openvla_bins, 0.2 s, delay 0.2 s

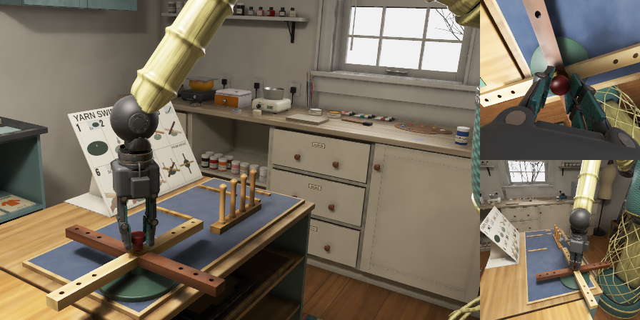R -202 146 925, -4 96 28, 92 -8 39, 30. Base. Camera 525, 4 -96 -28

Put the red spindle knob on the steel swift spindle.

128 128 128 128 128 128 99 128 128 128
